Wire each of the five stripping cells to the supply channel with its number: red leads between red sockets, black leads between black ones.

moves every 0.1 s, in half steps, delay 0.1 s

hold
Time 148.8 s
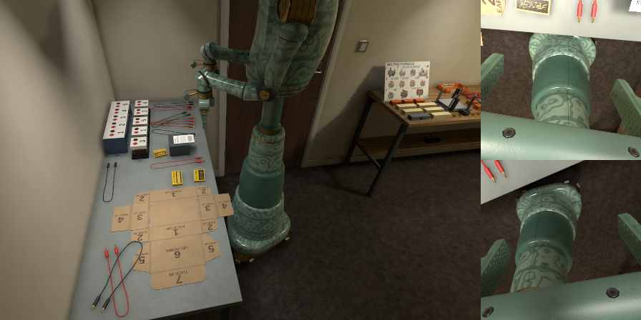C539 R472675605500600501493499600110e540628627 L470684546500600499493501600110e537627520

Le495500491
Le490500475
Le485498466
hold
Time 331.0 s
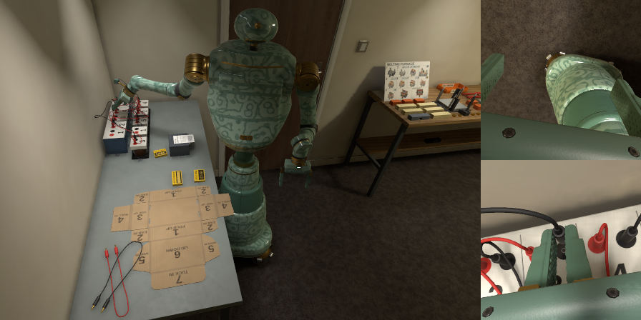C539 R327718624428568485478499598011e435676608 L578730488499598481400500506110e602697563

hold
R499500498
hold
R500500497
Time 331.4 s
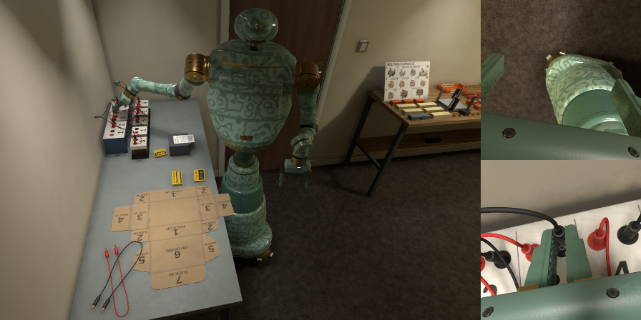C539 R327719624429569485479499598011e435676608 L578730488499598481400500506110e602697563

R503506495
R508512491
R507514492
R503512497
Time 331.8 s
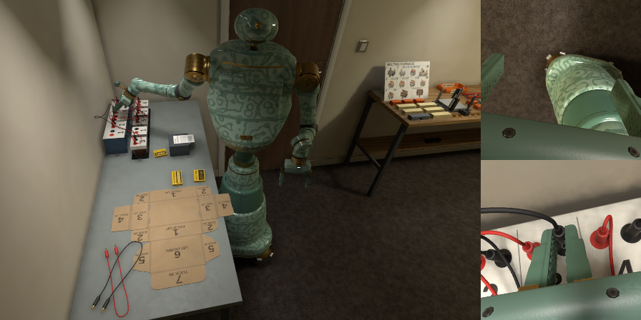C539 R328721623429569485478498598011e435677607 L578730488499598481400500506110e602697563

R500510500
R500512500
R500510500500500500500
hold
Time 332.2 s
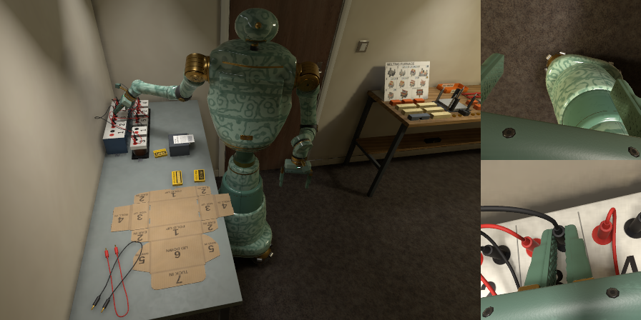C539 R328723622429568486479498598011e436678606 L578730488499598481400500506110e602697563

hold
R499516498
R497528500
R497532500
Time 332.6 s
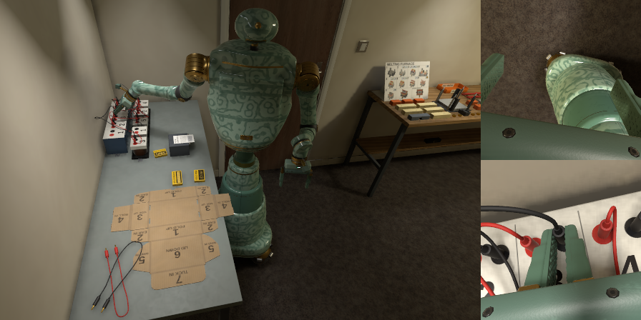C539 R328724622428568486479498598011e436678606 L578730488499598481400500506110e602697563

R497534500
R496528498
hold
R499518498
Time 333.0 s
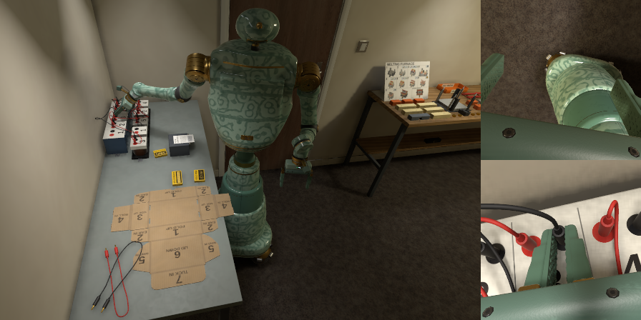C539 R328725622427566485479498598010e435679605 L578730487499598481400500506110e602697563

R499510498
R499504498
R499500498
hold
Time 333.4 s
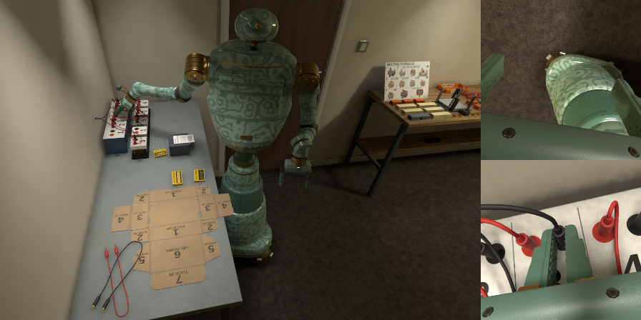C539 R328725622428568485479498598010e435679605 L578730488499598481400500506110e602697563

hold
R499500498500500500522
hold
R500502500
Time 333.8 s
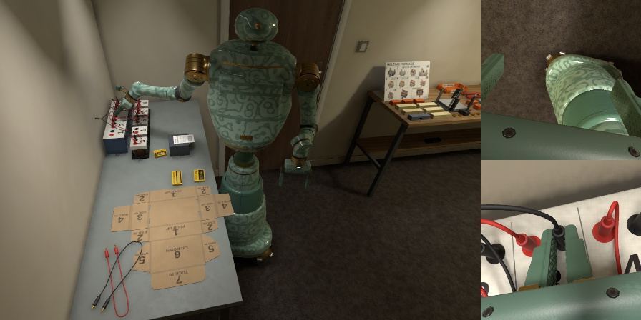C539 R328725622428568486479498598019e435679605 L578730488499598481400500506110e602697563

hold
R506496501
R525480505
R549462507
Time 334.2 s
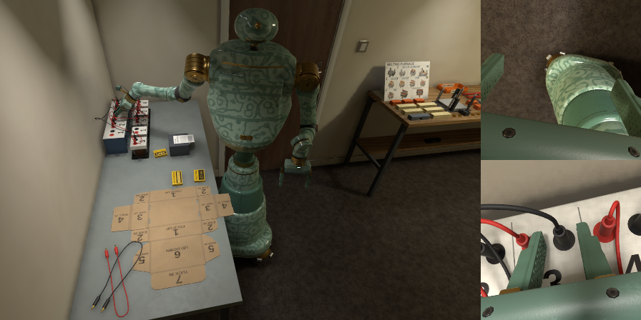C539 R328726622428568485479499598033e436679606 L578730488499598481400500506110e602697563

R563438492493506495500
R566420470486510486500
R551416438474512475500
R535424413465512466500
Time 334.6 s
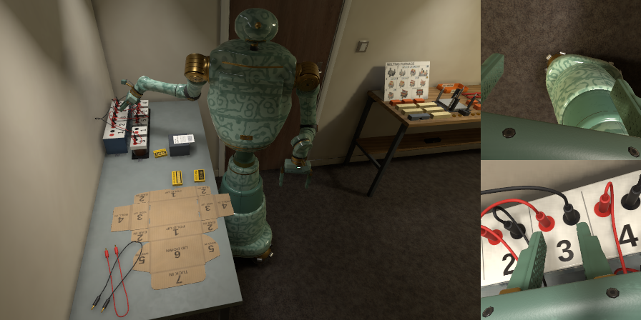C539 R340714620431571486483503598033e449678612 L578730488499598481400500506110e602697563

R528448392459508462500e480466526
R533472378456504458500
R533488373455500457500
R535492371457498453500
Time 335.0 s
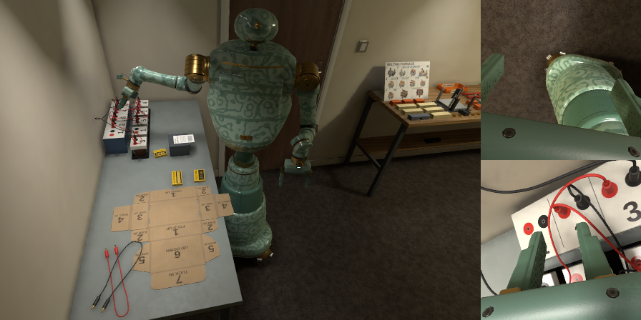C539 R347703599448580469494533594033e447671618 L578730488499598481400500506110e602697563

R535492371458496452500e452478501
R536492370463498451500e448488490
R535492369467500450500e447504476
R537492367473504450500e445504473
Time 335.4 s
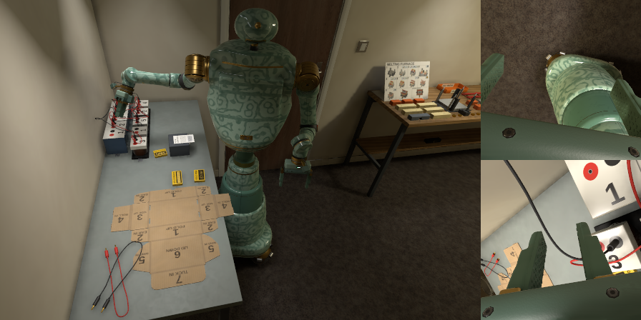C539 R355701573476580446509558581033e438666618 L578730488499598480400500506110e602697563

R534494370481508451500e447498476
R533500373488514450500e447494476
R531518377495522453500e449500469
R530538381501530453500e456508461
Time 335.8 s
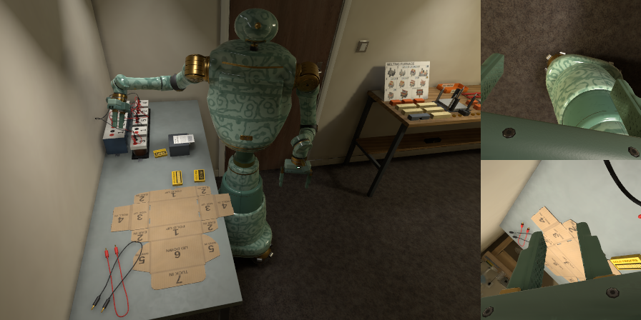C539 R362701546499576435536561571033e428667613 L578730488499598481400500506110e602697563

R526548386505538455500e460514457
R524552390507542458500e463516455
R523552391509546460500e467520450
R521550393508548462500e470524444
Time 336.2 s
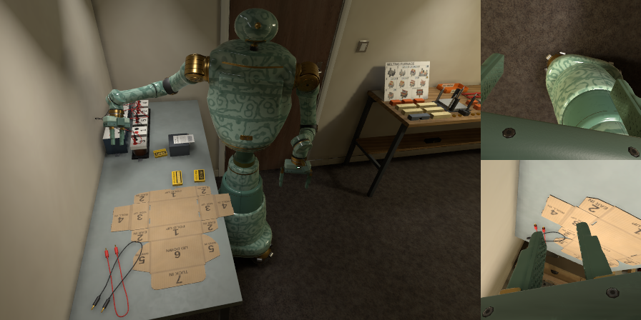C539 R368711522508576436569542558033e419669604 L578730488499598481400500506110e602697563

R521552393505550465500e477530439
R521552393501550466500e487536433
R522552387495548465500e498544424
R520550388490542469500e508548421
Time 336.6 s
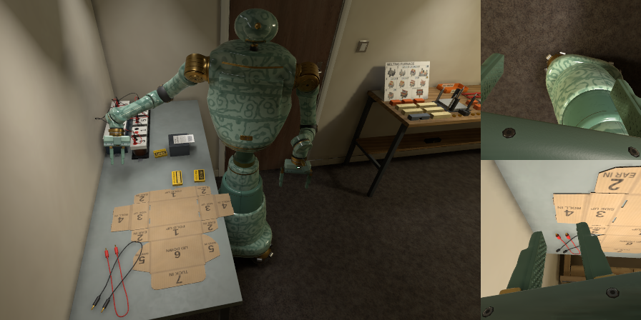C539 R372722500506577436594518530033e414675592 L578730488499598481400500506110e602697563

R517538409488532476500e514542435
R512524439490520485500e515530455
R506512472495510491500
R501504492
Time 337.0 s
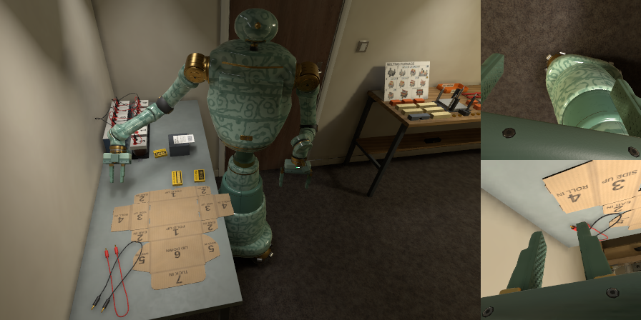C539 R376730481504571430600502507033e416683578 L578730487499598481400500506110e602697563

hold
hold
B501500500
B503501500
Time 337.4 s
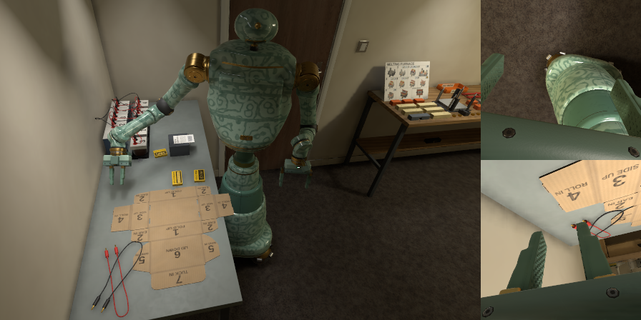C539 R376731480504571430600500506033e416684577 L578730488499598481400500506110e602697563

B506502500
B509503500
B513504500
B517505500
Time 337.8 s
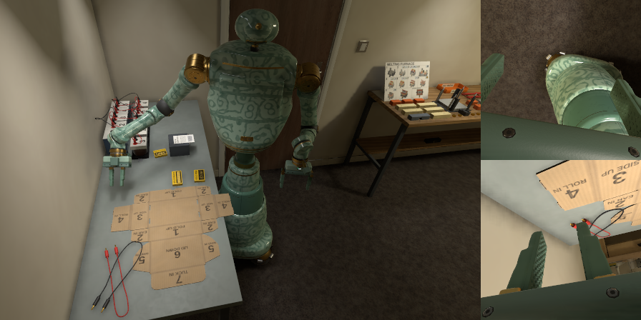C539 R377731477504571429600500506033e417684575 L578730485499598480400500506110e603697561

B519506499
B522507499
B525508500
B528508500
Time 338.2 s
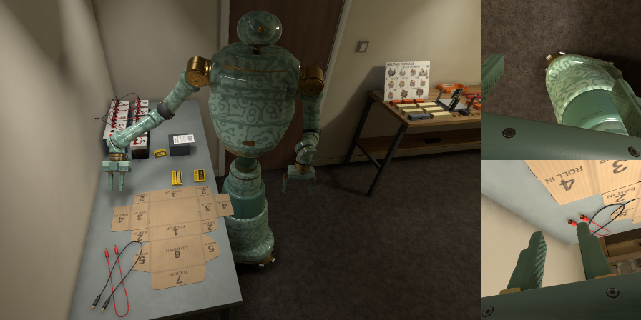C539 R379731469504571429600500505033e419684567 L581730476499598480400500506110e605697553

B530509500
B532510499
B534511499
B536511499
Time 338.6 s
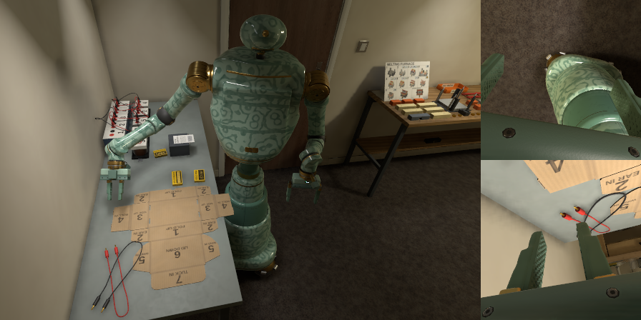C539 R382731456504571429600500505033e422684554 L584730463499598481400500506110e608697540

B538511500
B539512500
B540512499
B540513499
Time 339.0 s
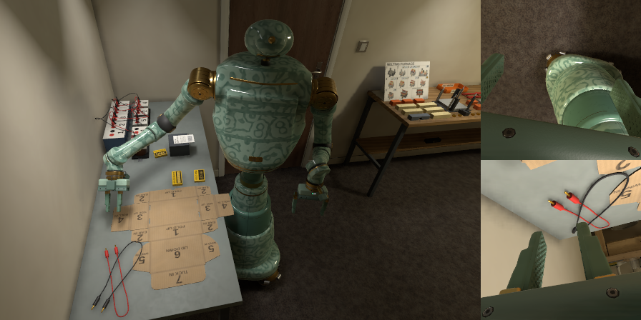C539 R385731440504571430600500505033e426684539 L587730446499598481400500506110e612697524

B541513499
B541513500
B542512500
B541512500
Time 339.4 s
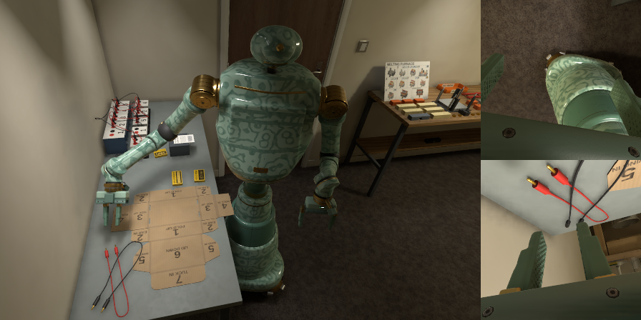C539 R390731423503571429600500505033e430684521 L592730429499598481400500506110e616697506

B540512499
B539512499
B538512499
B537512499
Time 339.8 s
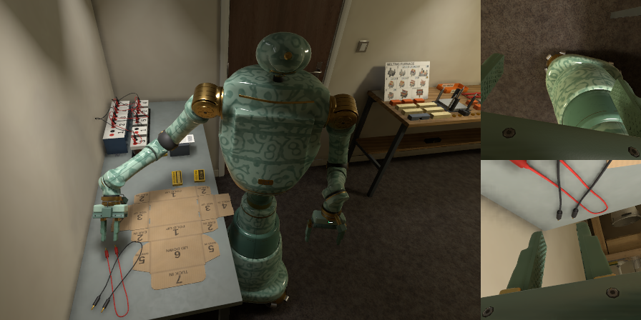C539 R394731406503571429600500505033e434684504 L595730411499598481400500507110e620697489

B534511500
B533510500
B530509500
B528509499
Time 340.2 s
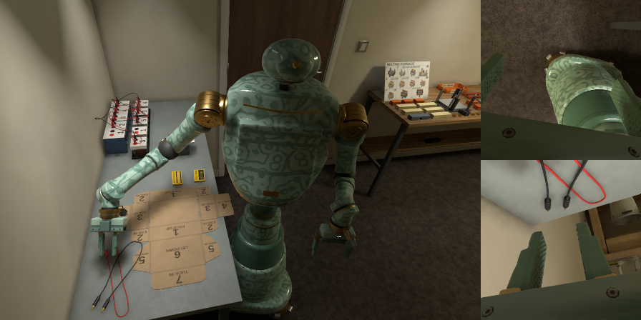C539 R397731391503571429600500505033e438684489 L599730397499598481400500507110e624697474

B526508499
B523507500
B520506500
B517505500
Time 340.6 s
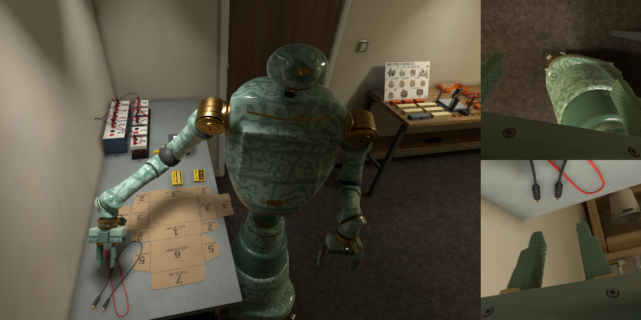C539 R400731381503571430600500505033e441684478 L601730386499598481400500507110e626697462

B514504500
B510503500
B507502500
hold
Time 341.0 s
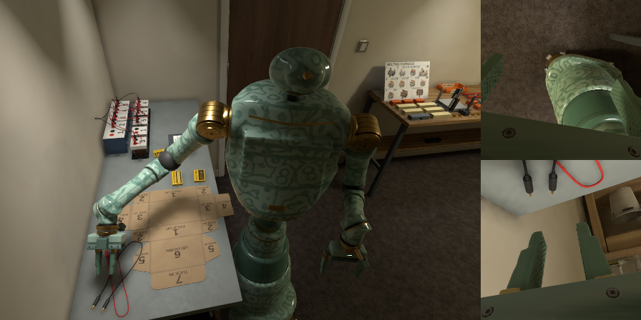C539 R401731375503571430600500504033e442684472 L603730380499598481400500507110e628697456

hold
hold
hold
hold
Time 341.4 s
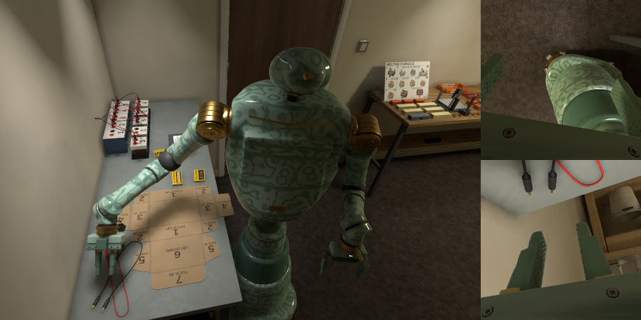C539 R401731375503571429600500505033e442684471 L603730380499598481400500507110e628697455

R502500499
R506502495
R514504491500498500500
R517504489
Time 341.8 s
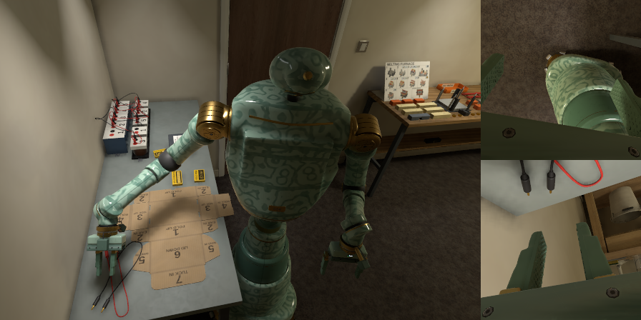C539 R402731374503571430600500505033e442684471 L603730380499598481400500507110e628697455

R517504489500498500500
hold
hold
hold
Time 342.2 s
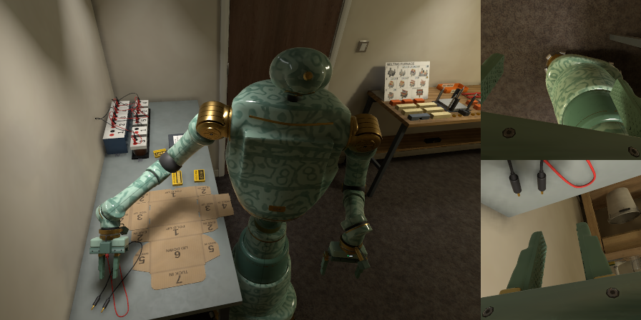C539 R404732373504571430600500506033e443685470 L603730380499598481400500507110e628697455

hold
R495528481500506500487
R488554463500514500500
R485568456500518500500
R483568460500520500500
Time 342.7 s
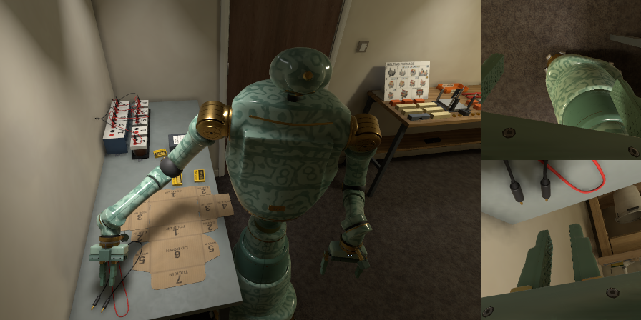C539 R403739368500571429600500500020e445687465 L603730380499598481400500507110e628697455

R488568469500516500500
R491562476500512500500
R496542488
hold
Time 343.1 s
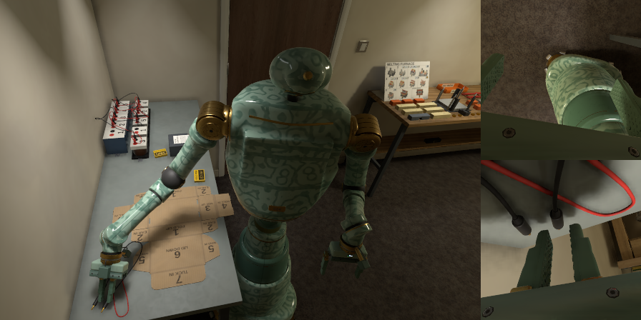C539 R400753362494571430599499490020e448691453 L603730380499598481400500507110e628697455

hold
hold
hold
hold
R500504500
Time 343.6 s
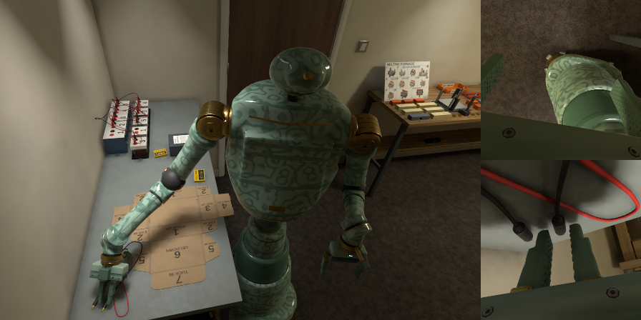C539 R400753362493571430599499489020e449691452 L603730380499598481400500507110e628697455

R500508500
R500512500
R500512500500500503500
R500512500
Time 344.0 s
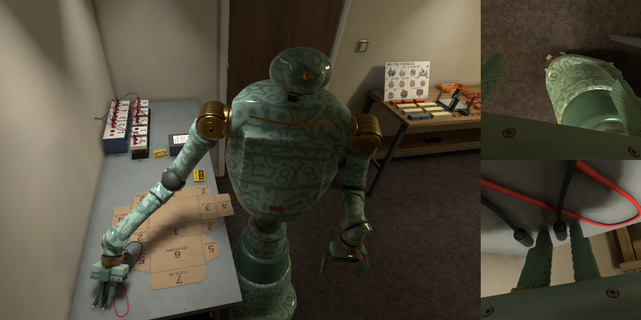C539 R400755362493571430599499489020e449691451 L603730380499598481400500507110e628697455

R500500500500500500500
hold
hold
hold
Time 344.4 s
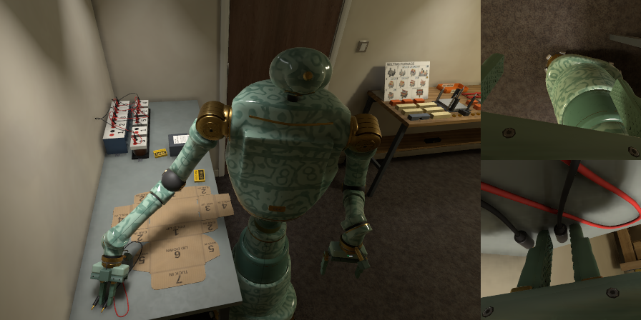C539 R400756362492571430599500489019e449691451 L603730380499598481400500507110e628697455

hold
hold
R500500500500500500481
hold
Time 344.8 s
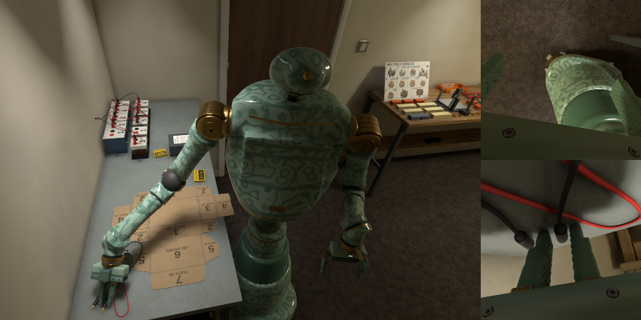C539 R400756362492571430599500489019e449691451 L603730380499598481400500507110e628697455

hold
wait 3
R502498499 L500498500
R502490499e500492500 L500490500e496492501
R500480500e497480500 L500480500e493482503
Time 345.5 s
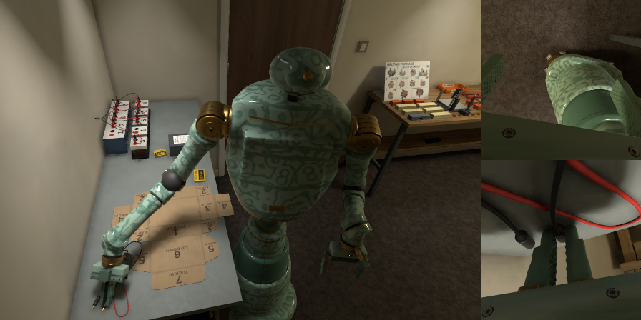C539 R400756362492571430599500489011e449691451 L603730380499598481400500507110e628697455

R498468501e497466500 L500468500e493470503
R500458500e498458501 L500460500e490462503
R500448500e498454504 L500450500e487458503
R500446500e497454505 L501446502e486460501
